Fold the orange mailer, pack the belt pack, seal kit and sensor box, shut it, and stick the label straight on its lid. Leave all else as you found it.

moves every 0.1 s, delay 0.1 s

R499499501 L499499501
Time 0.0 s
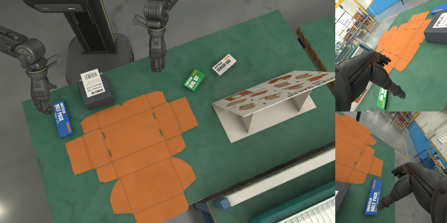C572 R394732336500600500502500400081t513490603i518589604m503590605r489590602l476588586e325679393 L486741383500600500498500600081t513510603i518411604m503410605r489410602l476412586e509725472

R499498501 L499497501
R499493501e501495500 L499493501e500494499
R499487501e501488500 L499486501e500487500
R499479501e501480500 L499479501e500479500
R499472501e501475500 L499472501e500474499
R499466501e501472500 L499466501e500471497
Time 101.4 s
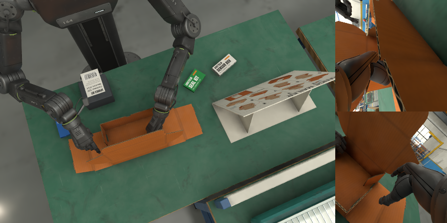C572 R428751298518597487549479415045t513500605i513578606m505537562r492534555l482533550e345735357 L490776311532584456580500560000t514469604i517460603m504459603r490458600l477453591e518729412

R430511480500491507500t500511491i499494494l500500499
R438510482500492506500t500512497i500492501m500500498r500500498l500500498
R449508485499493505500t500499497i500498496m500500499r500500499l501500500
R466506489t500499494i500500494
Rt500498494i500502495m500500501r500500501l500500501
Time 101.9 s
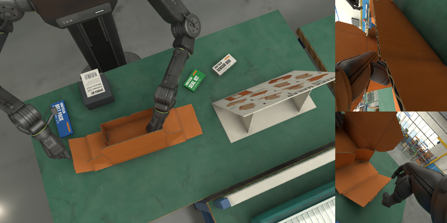C572 R402755291512599488561483422028t513511597i513567596m505537562r492534555l482533549e323720359 L490776311532584456580500560000t514469604i517460603m504459603r490458600l477453591e518730412

Rt500502497i500500499
R499502498501500501500t500505499i501495499m500500499l500500499
Rt500511498i501489497m500500497r500500498l500500498
Rt500502500i500499500m500500501r500501500l501500500
R502504499500500501500t500497500i499504501m500500501r500500501l500500501
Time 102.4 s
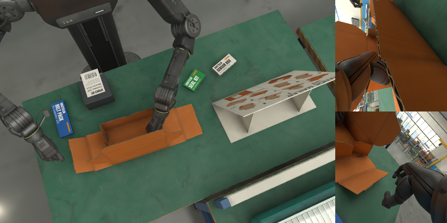C572 R397755290510599488562484424023t513514591i514563590m505537561r492534555l482533549e320717359 L490776311532584456580500560000t514469604i517460603m504459603r490458600l477453591e518730412

R501519500498500506500m500500502r500500501
R501538500497500510500
R503553502496501512500i500501500
R506559502497501510500
R508554502498501507500
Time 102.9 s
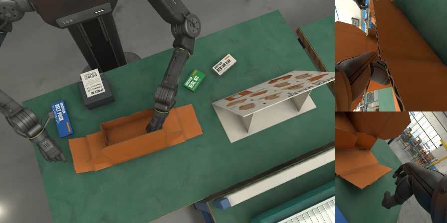C572 R397764290503599485563487424028t513511591i513567591m505536563r492534556l482533550e323721361 L490776311532584456580500560000t514469604i517460603m504459603r490458600l477453591e518730412

R508544502499500504500
R509529502
R511516503
R513511504
hold
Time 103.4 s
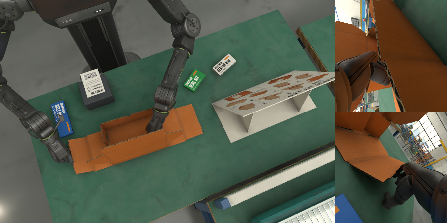C572 R398778291498598482563487423029t513511591i513568591m505536563r492534556l482533550e328728364 L490776311533584456580500560000t514469604i517460603m504459603r490458600l477453591e518729412

hold
hold
Ri500499500
hold
Rt501499500i500501500
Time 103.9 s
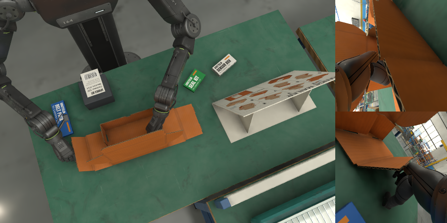C572 R401779292497599483564489424028t512512590i513567591m505536563r492534556l482533550e330730364 L490776311532584456580500560000t514469604i517460603m504459603r490458600l477453591e518730412

R503502499t501499500i500501500
R504502499
hold
Rt502499500
hold
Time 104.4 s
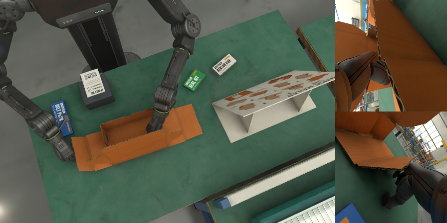C572 R401779292496599483564489424029t512511590i513568591m505536563r492534556l482533550e331730363 L490776311532584456580500560000t514469604i517460603m504459603r490458600l477453591e518730412

hold
R503502499
R504502500t502499500
hold
Rt503499500
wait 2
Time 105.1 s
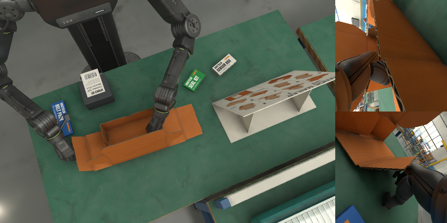C572 R402779293496598483564489424029t513511590i513568591m505536563r492534556l482533550e331730363 L490776311532584456580500560000t514469604i517460603m504459603r490458600l477453591e518730412

R501500499501500496500
R501498500503500492500t502498500
R500496500505500486500
R500494499507500481500
R499491498508500477500t499501500
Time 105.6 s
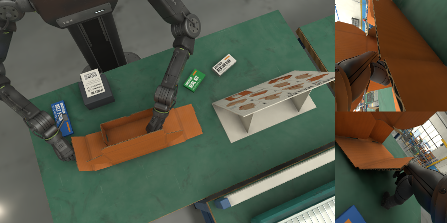C572 R403779293505599486563486424030t515510591i513568591m505536563r492534556l482533550e330729364 L490776311532584456580500560000t514469604i517460603m504459603r490458600l477453591e518730412

R499488497508500476500t498501500
R501486498508501475500
R502485499508501475500
R505483500508501475500
R507481500508500477500
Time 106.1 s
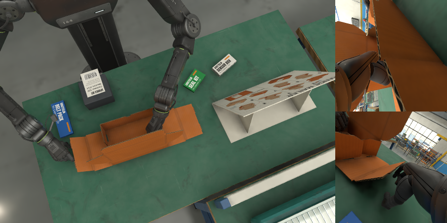C572 R404774294536593497557475421029t513511591i513568591m505536563r492534556l482533550e323723363 L490776311532584456580500560000t514469604i517460603m504459603r490458600l477453591e518730412

R510480500506501483500
R515480502e497492494
R521481505502500495500e502500498
R524483506500500499500t500498501i500502501
R521484504497501501500t500497502i500504503
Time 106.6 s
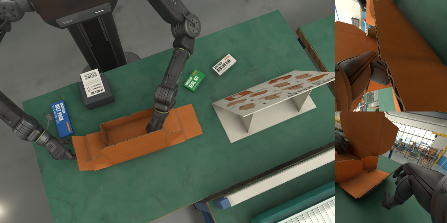C572 R408766295552585502551470419029t513511591i513568591m505536563r492534556l482533550e320718361 L490776311532584456580500560000t514469604i517460603m504459603r490458600l477453591e518729412

R515484501494504504500t500498501i500503501
R510483498491506506500t500495505i500507506
R509482497490507507500t500497503i500506504
R512481498489508506500t499493507i500510508
R516480500489508506500t500497503i501506504
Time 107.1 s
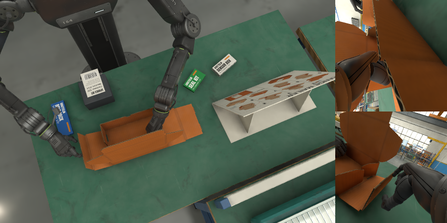C572 R414759296548588492549466420039t513505596i512576598m505536563r492534556l482533550e324724364 L490776311532584456580500560000t514469604i517460603m504459603r490458600l477453591e518729412

R521479503489509505500t500495506i502506506
R524478504490509505500t501498503i502502503
R527478505491509504500t498493504i500502502
R531479506493509505500t502496503i499498501
R535483506496508505500t503494501i499503500
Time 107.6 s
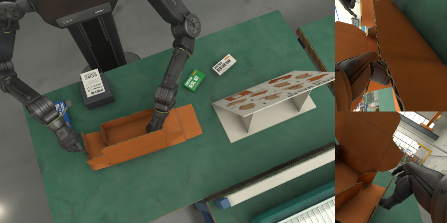C572 R420751297541588476543458420050t511498602i514584605m505536563r492534556l482533550e334735370 L490776311532584456580500560000t514469604i517460603m504459603r490458600l477453591e518729412

R539487507500507505500t505500501i499500500
R540491506503506505500t505497500i500504499
R539496507505505505500
R536501506507504505500
R532506505508503505500t499500500i500499500
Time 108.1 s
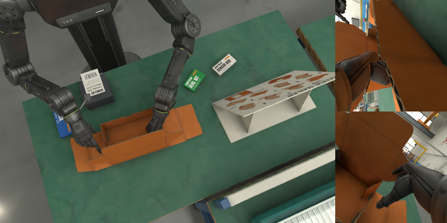C572 R435746300532591472538461416059t515491604i513588604m505536563r492534556l482533550e352743370 L490776311532584456580500560000t514469604i517460603m504459603r490458600l477453591e518729412

R529509505509502505500t498498500i500501500
R528511505509501505500
R527511504509501504500
R525511504508500504500t499500500
R519508502506500503500
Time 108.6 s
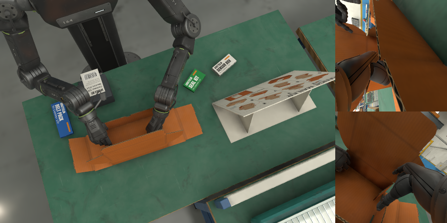C572 R445749303525595481538472412061t513489603i513589604m505536563r492534556l482533550e366745367 L490776311532584456580500560000t514469604i517460603m504459603r490458600l477453591e518729412

R511505501
hold
hold
hold
R496495497t500501500i500499500
R490490496500499501500t500504501i500497501
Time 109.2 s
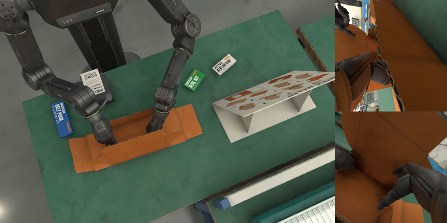C572 R449751304523596486538478410061t513489603i513589604m505536563r492534556l482533550e371745365 L490776311532584456580500560000t514469604i517460603m504459603r490458600l477453591e518729412

R474492492500497502500t500506502i500496502
R459499488500494504500t500512503i500490503m500500499r500500499l500500499
R444506484500492506500t500503500i500493499m500500499r499500500l501500500e445489494
R435510482500491507500t500502498i500495496m500501500r499500500e436484496
R430511481499490507500t500500496i500498494m500500501r500500501
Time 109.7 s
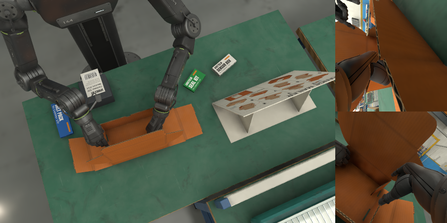C572 R439749301520597486543479412046t513499606i513579606m505537562r492534555l482533550e361743364 L490776311532584456580501560000t514469604i517460603m504459603r490458600l477453591e518729412

R429512481499490507500t500503494i500497493
R428512480499490507500t500508490i500497494
R430511480499491507500t500506492i500496494
R438510482500492506500t500504493i500496494
R449508485500493505500t500504495i500496495
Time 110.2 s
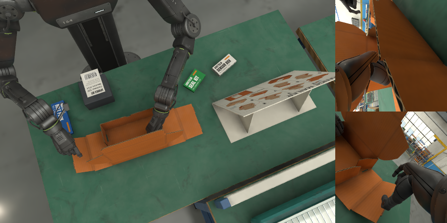C572 R414753295514598487555481419038t513505597i513574597m505537563r492534556l482533550e336733364 L490776311532584456580500560000t514469604i517460603m504459603r490458600l477453591e518729412

R467506490t500504498i500498500r500500499
R482504494t500507499i500493499m500500498r500500498l500500499
Rt500501499i500498499m500500499r500500499l499500500
Rt500503500i500497499l500500499
Rt500499499i500502499m500500501r500500501l500500501
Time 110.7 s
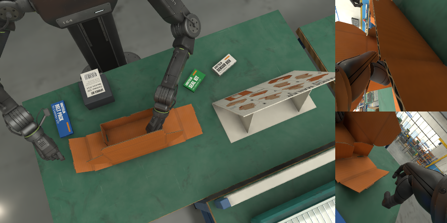C572 R397755291510599488562484423027t513512591i513566592m505537562r492534555l482533550e325726365 L490776311532584456580500560000t514469604i517460603m504459603r490458600l477453591e518729412

hold
hold
Rt500499500
R502501499
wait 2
R502519498498500506500
R502538498497500510500
R505554499496499512500
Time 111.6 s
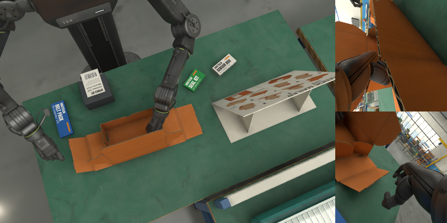C572 R397756291509599487562484423029t513511591i513568591m505537563r492534556l482533551e326726365 L490776311532584456580500560000t514469604i517460603m504459603r490458600l477453591e518729412

R508560500497499510500
R509555501498499507500
R508544501499500504500
R509529502
R512516503i500500501
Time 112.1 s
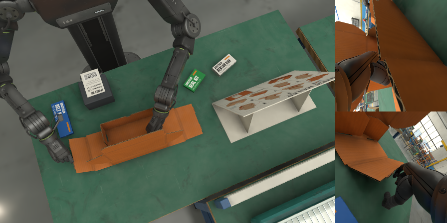C572 R398776291497599483564489424029t513511591i513568591m505537563r492534556l482533551e332733368 L490776311532584456580500560000t514469604i517460603m504459603r490458600l477453591e518729412

hold
hold
Ri501497500
Ri500498500
Ri500499500
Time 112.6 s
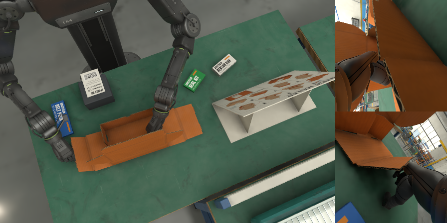C572 R401779292499598482563487423029t512511590i513568592m505537563r492534556l482533551e335735369 L490776311532584456580500560000t514469604i517460603m504459603r490458600l477453591e518729412

hold
R502502499i500501500
R503502499
R504502499
Rt502500500
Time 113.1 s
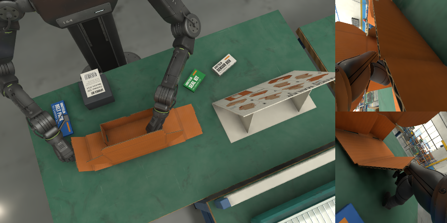C572 R401779292497598483564489424028t512511590i513568592m505537563r492534556l482533551e335735369 L490776311532584456580500560000t514469604i517460603m504459603r490458600l477453591e518729412

hold
R502502499t502499500
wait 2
R502502499
R503502500
R504502500t503499501
hold
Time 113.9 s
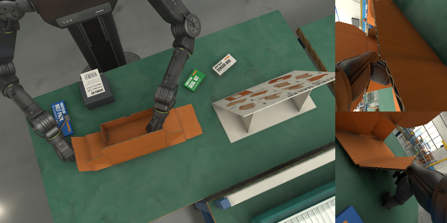C572 R402779292497599483564489424028t512511590i513568592m505537563r492534556l482533551e336736369 L490776311532584456580500560000t514469604i517460603m504459603r490458600l477453591e518729412

R502502499
hold
Rt502499500
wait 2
R501500499501500496500t502498500
R501498500503500492500
R500495500505500486500
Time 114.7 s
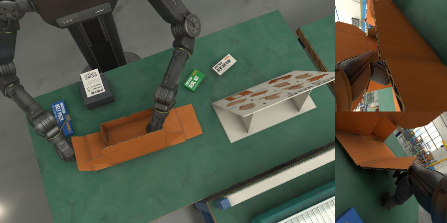C572 R403779293497599483564489424029t513511591i513568592m505537563r492534556l482533551e336736369 L490776311532584456580500560000t514469604i517460603m504459603r490458600l477453591e518729412

R500493499507500481500
R499490498507500478500t499501500
R500487498508500476500t498501500
R501485498508500475500
R503483499509501475500
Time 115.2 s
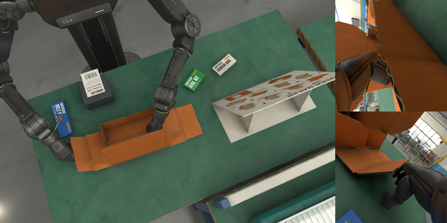C572 R403776293520598491561481423029t514510591i513568592m505537563r492534556l482533551e331732369 L490776311532584456580500560000t514469604i517460603m504459603r490458600l477453591e518729412

R505481499509501475500
R508479500508501477500
R512478502506500483500
R517478503
R523479505501500495500
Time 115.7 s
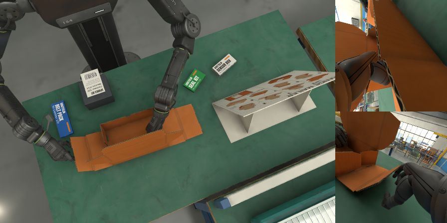C572 R406768294549587501553471420029t513511591i513568592m505537563r492534556l482533551e326728368 L490776311532584456580500560000t514469604i517460603m504459603r490458600l477453591e518729412

R526481506t500498500i500502500
R523484505497502501500t500497502i500504502
R518486502494504504500t500498501i500503501
R513487500492506506500t500495505i500508506
R511487498490507507500t500497503i500506504
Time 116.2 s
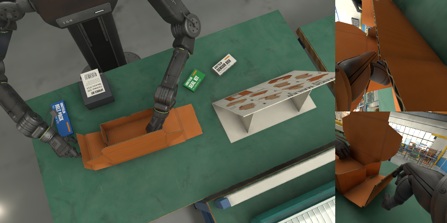C572 R414761296552586500551469420033t513508592i513570593m505537563r492534556l482533551e329731369 L490776311532584456580500560000t514469604i517460603m504459603r490458600l477453591e518729412

R513485499490507506500t500494507i501508508
R518482501489508506500t500497503i501506504
R521480503489509505500t499495507i501506507
R524478505489509505500t500497504i501503504
R528479506491509505500t502493505i502500503
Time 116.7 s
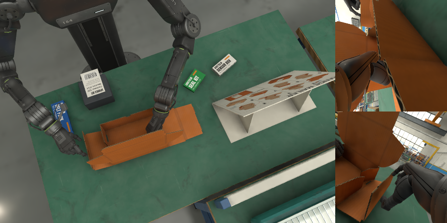C572 R419755296544588483546462420046t513501600i513582603m505537563r492534556l482533551e337738373 L490776311532584456580500560000t514469604i517460603m504459603r490458600l477453591e518729412

R531480506493509505500t502496503i500499501
R536483506496508505500t502494500i499504499
R539487507500507505500t503497500i499502500
R540491507503506505500t504494498i500505498
R539496506505505505500i500503499
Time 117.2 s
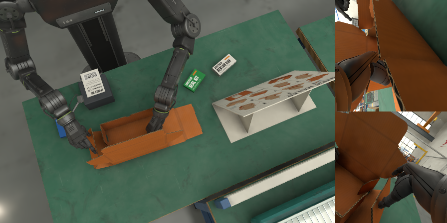C572 R430747299535589471540457419056t511493604i513585605m505537563r492534556l482533551e353746376 L490776311532584456580500560000t514469604i517460603m504459603r490458600l477453591e518729412

R536501506507503505500t504496499
R532506506508502505500t503501501i499499501e530500487
R530509505509501505500t503500500i500501500e521497482
R528511505509501504500t503501500e515494477
R527512504509501504500t502501500e512492476
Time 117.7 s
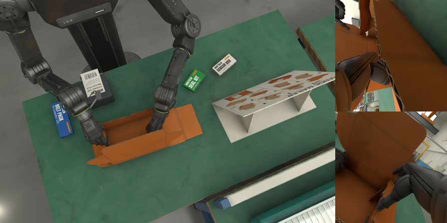C572 R443747302528593477538467414061t513489603i513588604m505537563r492534556l482533551e368747372 L490776311532584456580500560000t514469604i517460603m504459603r490458600l477453591e518729412

R525511504508501504500t502502501e510491476
R518508502506501503500t499501501e508493482
Rt498500500
hold
hold
